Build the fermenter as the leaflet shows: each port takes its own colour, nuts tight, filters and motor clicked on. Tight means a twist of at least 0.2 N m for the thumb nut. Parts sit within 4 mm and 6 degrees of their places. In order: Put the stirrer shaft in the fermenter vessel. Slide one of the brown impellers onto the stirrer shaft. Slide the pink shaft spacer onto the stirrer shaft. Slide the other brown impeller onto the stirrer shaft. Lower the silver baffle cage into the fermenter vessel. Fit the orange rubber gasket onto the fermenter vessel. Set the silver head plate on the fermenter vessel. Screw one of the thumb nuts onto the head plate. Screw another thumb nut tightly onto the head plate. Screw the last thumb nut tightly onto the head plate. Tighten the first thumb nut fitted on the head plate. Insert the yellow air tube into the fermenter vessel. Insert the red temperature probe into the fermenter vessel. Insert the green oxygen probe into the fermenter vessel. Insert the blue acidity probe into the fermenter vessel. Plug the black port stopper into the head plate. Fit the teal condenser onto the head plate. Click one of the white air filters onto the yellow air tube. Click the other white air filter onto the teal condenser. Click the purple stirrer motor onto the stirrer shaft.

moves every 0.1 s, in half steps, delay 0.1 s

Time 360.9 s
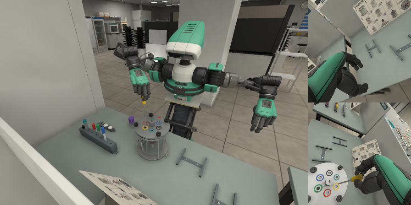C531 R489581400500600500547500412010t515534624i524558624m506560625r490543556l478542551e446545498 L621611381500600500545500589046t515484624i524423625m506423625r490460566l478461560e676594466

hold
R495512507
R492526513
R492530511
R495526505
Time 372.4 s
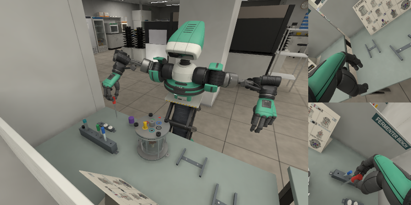C531 R448593420500600500435499424009t514534624i524558625m506559626r489543556l478542551e436557519 L621611381500600500545500589046t515484624i524423625m506423625r490460566l478461560e676594466

R614462475500526498500e545434419
R608470474500524498500e550440424
R600480477500522500500e556448427
R583492479500520500500e551462436
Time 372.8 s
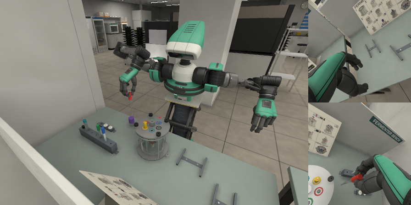C531 R471584415500600500421500438009t514534624i524558625m506559626r489543556l478542551e446543503 L621611381500600500545500589046t515484624i524423625m506423625r490460566l478461560e676594466

R569502483500518498500e544474445
R550512488500514498500
R533520494500510500500
R517522496500506500500
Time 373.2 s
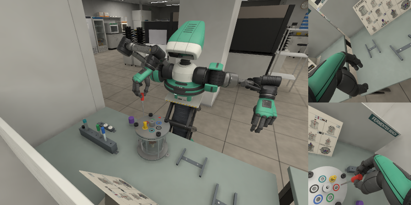C531 R486584411500600500414500450009t514534624i524558625m506559626r489543556l478542551e455537491 L621611381500600500545500589046t515484624i524423625m506423625r490460566l478461560e676594466

R508522499t500511496i499495498m500491496
R502518500500502498500
R500514500
R500506500500500500500t501513496
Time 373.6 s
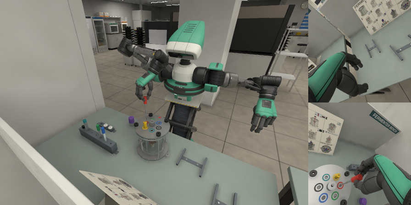C531 R489589411500600500412500453010t514533624i524557625m506559626r489543556l478542551e456537489 L621611381500600500545500589046t515484624i524423625m506423625r490460566l478461560e676594466

hold
hold
R495514505
R491528509
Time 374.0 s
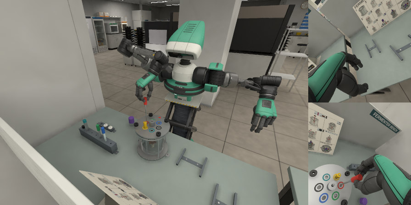C531 R489590411500600500412500453010t514533624i524557625m506559626r489543556l478542551e456538488 L621611381500600500545500589046t515484624i524423625m506423625r490460566l478461560e676594466

R491530507
R496526501
R500528500e501504496
R502534500e503504492
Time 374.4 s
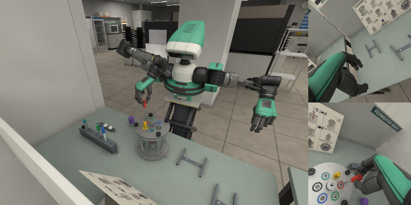C531 R488596412500600500412500453010t515533624i524557625m506559626r489543556l478542551e454540489 L621611381500600500545500589046t515484624i524423625m506423625r490460566l478461560e676594466

R502546500500500502500e500510488
R502560500e500514482
R504570499500500502500
R504570499501500504500
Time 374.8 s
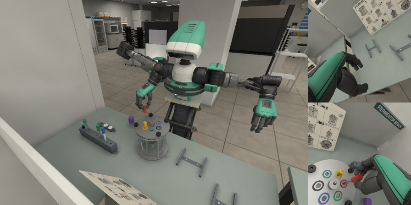C531 R488606412499600500412500453010t515533624i524557625m506559626r489543556l478542551e454542486 L621611381500600500545500589046t515484624i524423625m506423625r490460566l478461560e676594466

R504558499
R502546500
R500536502
R500530502
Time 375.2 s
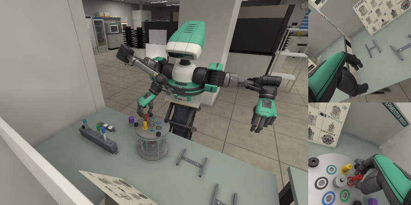C531 R489618412497600501412498453010t515533624i524557625m506559626r489543556l478542551e454546481 L621611381500600500545500589046t515484624i524423625m506423625r490460566l478461560e676594466

R500518500
hold
Rt501514495m500490495
Rt501516494i499494498
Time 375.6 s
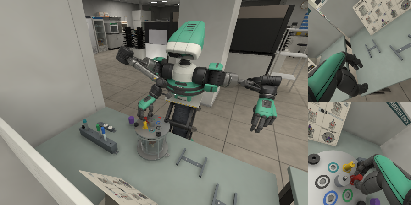C531 R489622412497600501412498453010t514533624i524557625m506558626r489543556l478542551e454548480 L621611381500600500545500589046t515484624i524423625m506423625r490460566l478461560e676594466

Rt501513496i499495498m500492496
Rt500504499i499498500m500497499
Rt500499500i500501500m499500500
Rt500499500i500501500m499501500
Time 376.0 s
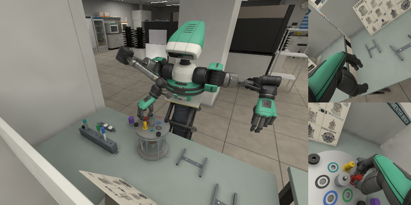C531 R489623412497600501412498453010t515533624i524557625m506559625r489543556l478542551e454548480 L621611381500600500545500589046t515484624i524423625m506423625r490460566l478461560e676594466

Rt500498500i500502500m500502500
Rt500498500i500503500m500503500
Rt500494500i500507500m500508500r500499501l500499501
Rt500491500i500511500m500511499r500499502l500500503
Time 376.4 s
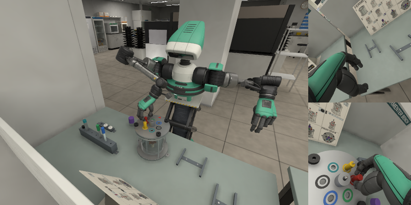C531 R489623412498600501412498453015t514531624i524560625m506561626r489543556l478542551e454548480 L621611381500600500545500589046t515484624i524423625m506423625r490460566l478461560e676594466

Rt501493500r500498506l500499504
Rm500504500r500499504l501497504
Rr501498504l501498505
Ri500501500r501498503
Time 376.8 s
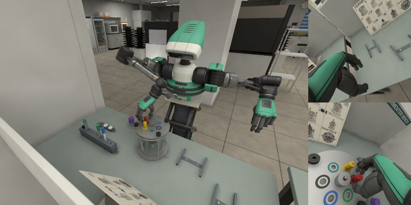C531 R489623412498600501412498453033t515523624i524570625m506572625r490541561l478540555e454548480 L621611381500600500545500589046t515484624i524423625m506423625r490460566l478461560e676594466

R500496500r500499503
R500480500l501500502e503486508
R498462500r500500502
R492456501500494500500r500501502
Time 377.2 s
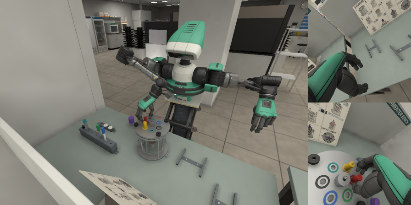C531 R489621412498600501412498453034t515522624i524571625m506571625r490539564l479539559e454547481 L621611381500600500545500589046t515484624i524423625m506423625r490460566l478461560e676594466

R482462502500488500500
R460470501500480500500
R437474502500474500500
R413478503500466498500e449522582
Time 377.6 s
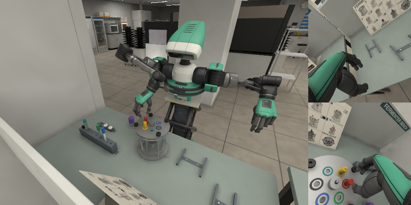C531 R484613411498600501416498445034t515522624i524571625m506571625r490540566l479539560e451545487 L621611381500600500545500589046t515484624i524423625m506423625r490460566l478461560e676594466

R397482503500462498500
R387488503500458500500
R385496503500456500500
R383504501500456500500
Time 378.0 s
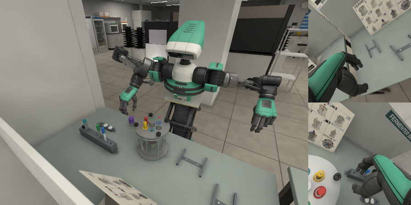C531 R464609412499600501434500425034t515522624i524571625m506571625r490540566l479539560e440553505 L621611381500600500545500589046t515484624i524423625m506423625r490460566l478461560e676594466

R385514501500456500500e480546562
R387522501500456500500
R389528501500456500500
R395536502500458502500
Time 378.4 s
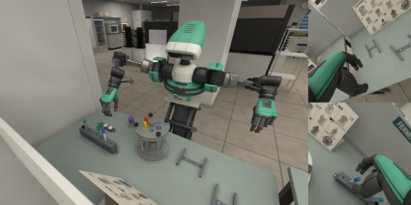C531 R440612412500600501462501408034t515522624i524571625m506571625r490540566l479539560e435563518 L621611381500600500545500589046t515484624i524423625m506423625r490460566l478461560e676594466

R405540502498462502500
R425538502498468500500
R445534501498474500500
R472532500500482502500
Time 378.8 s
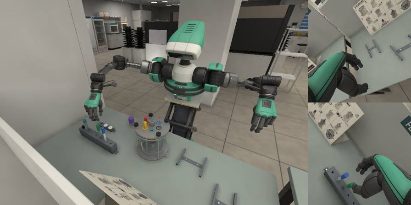C531 R420620412501600500488500401034t515522624i524571625m506571625r490540566l479539560e433570519 L621611381500600500545500589046t515484624i524423625m506423625r490460566l478461560e676594466

R490528501e501502494
hold
R500502500
hold
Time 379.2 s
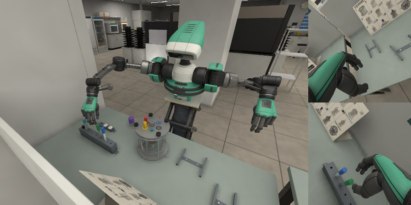C531 R416626412500600500496500400034t515522624i524571625m506571625r490540566l479539560e433571518 L621611381500600500545500589046t515484624i524423625m506423625r490460566l478461560e676594466

hold
R501516504
R501532508500498500500
R499542508
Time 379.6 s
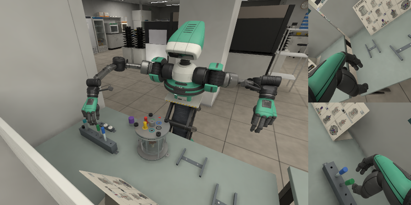C531 R416628412500600500496500400034t515522624i524571625m506571625r490540566l479539560e433571518 L621611381500600500545500589046t515484624i524423625m506423625r490460566l478461560e676594466

R499542506
R499540504
R500532500
R500520500
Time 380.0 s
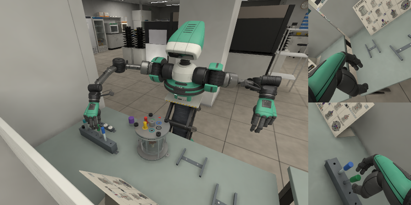C531 R416636414500600500497500400034t515522624i524571625m506571625r490540566l479539560e432574519 L621611381500600500545500589046t515484624i524423625m506423625r490460566l478461560e676594466

hold
hold
hold
Rt500504500i500495500m501494500
Rt500510500i500490500m501489500
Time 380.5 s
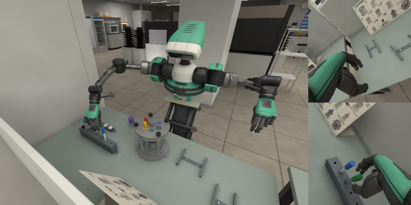C531 R416638413500600500497500400034t515522624i524571625m506571625r490540566l479539560e432575518 L621611381500600500545500589046t515484624i524423625m506423625r490460566l478461560e676594466

Rt500510501i500489501m500488500
Rt500510501i500490500m500494500
Rt500503500m500495500
Ri500498499m500498499
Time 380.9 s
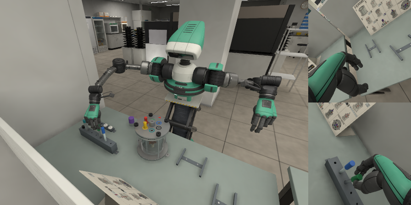C531 R416638413500600500497500400013t515532625i524559626m506560626r490540566l479539560e432575518 L621611381500600500545500589046t515484624i524423625m506423625r490460566l478461560e676594466

Rt501508497i499495499m499495498r500500499l500500499
Rt502517494i498493497m499492496r500500497l500500497
Rt502521492i498490496m499490495
Rr500500497l501500497
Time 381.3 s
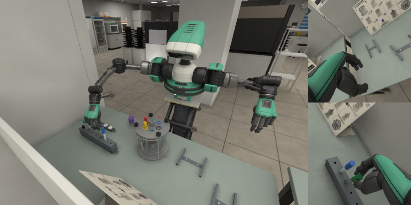C531 R416638413500600500497500400010t516533624i524558625m506558625r490540564l479539558e432575518 L621611381500600500545500589046t515484624i524423625m506423625r490460566l478461560e676594466

Rt501520493i498489496r500500497l501501497
hold
Rr500500497l500500498
Rm500490496r500500497l500500498
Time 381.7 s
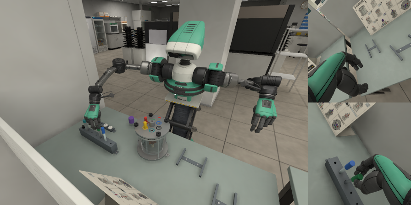C531 R416638413500600500497500400009t515534624i524558625m505558625r490540561l479540555e432575518 L621611381500600500545500589046t515484624i524423625m506423625r490460566l478461560e676594466

hold
R500494500r500501498l500501498
R500488500
R500476500
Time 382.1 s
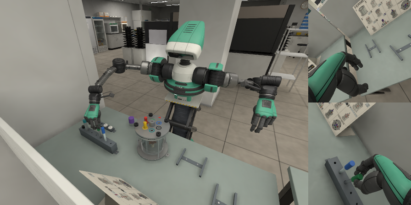C531 R416638413500600500497500400009t515534624i524558625m505558625r490540558l479540552e432575518 L621611381500600500545500589046t515484624i524423625m506423625r490460566l478461560e676594466

R502464500m500490495r499501499l500501499
R502452500
R504444503500498500500e501484504
R511438506500492500500t501519493r500502499e505480505
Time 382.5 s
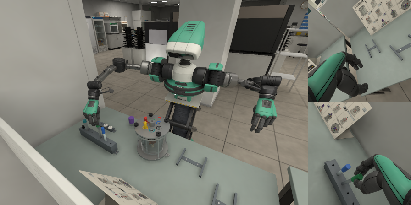C531 R416630413500600500497500400009t515534624i524558625m506558625r490541557l478542551e432574519 L621611381500600500545500589046t515484624i524423625m506423625r490460566l478461560e676594466

R521432507500488500500
R533434508502482498500
R545428510500476498500
R559428514500472500500
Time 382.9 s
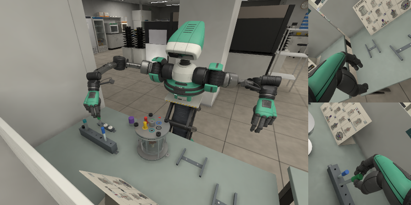C531 R421616415500600500508500400009t515534624i524557625m506558625r490543556l478542551e433570521 L621611381500600500545500589046t515484624i524423625m506423625r490460566l478461560e676594466

R573424516502468500500
R583420515502466500500
R591420514500462500500e506472497
R597420511500460498500
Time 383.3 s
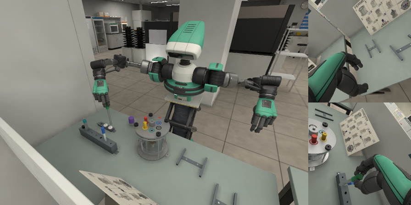C531 R437600418500600500531500405009t515534624i524557625m506558625r490543556l478542551e434568522 L621611381500600500545500589046t515484624i524423625m506423625r490460566l478461560e676594466

R602424509502458498500
R606432506502456498500
R611440500500456500500
R614450495500454500500e514466453
